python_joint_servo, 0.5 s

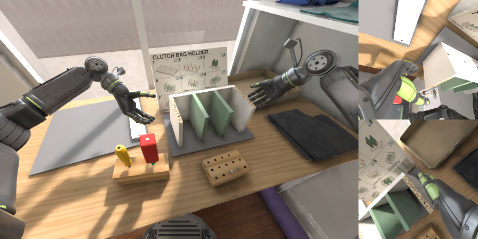R joints 65 58 -45 88 90 -84 86, 539 -276 189, -4 83 -55, 61 -42 -67, 28, tips 55 104 74, 27 143 97, 5 150 106, -18 145 97, -39 119 89. L joints 79 44 -74 79 129 -89 121, 478 105 187, -23 -97 -10, 25 -15 96, 84, tips 15 3 125, 21 -97 126, 4 -96 125, -12 -97 122, -27 -93 108. Torso joints 359. Base. Head 0 47. Camera 102 -1 527, 68 0 -73, 0 -100 0
right.servo_j([1.137, 1.019, -0.785, 1.537, 1.579, -1.460, 1.494])
right.gripper.move(0.028)
right.move_thumb(0.055, 0.104, 0.074)
right.move_index(0.027, 0.143, 0.097)
right.move_middle(0.005, 0.150, 0.106)
right.move_ring(-0.018, 0.145, 0.097)
right.move_little(-0.039, 0.119, 0.089)
left.servo_j([1.384, 0.769, -1.286, 1.384, 2.259, -1.551, 2.121])
left.gripper.move(0.084)
left.move_thumb(0.015, 0.003, 0.125)
left.move_index(0.021, -0.097, 0.126)
left.move_middle(0.004, -0.096, 0.125)
left.move_ring(-0.012, -0.097, 0.122)
left.move_little(-0.027, -0.093, 0.108)
torso.move(0.359)
base.move(0.000, 0.000, 0.000)
head.move(0.001, 0.823)

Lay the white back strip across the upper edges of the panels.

right.servo_j([1.254, 1.012, -0.818, 1.723, 1.424, -1.557, 1.538])
right.gripper.move(0.027)
right.move_index(0.027, 0.142, 0.097)
right.move_middle(0.005, 0.153, 0.102)
right.move_little(-0.040, 0.123, 0.085)
left.servo_j([1.485, 0.667, -1.239, 1.243, 2.117, -1.816, 1.593])
left.move_little(-0.028, -0.097, 0.106)
head.move(-0.001, 0.822)
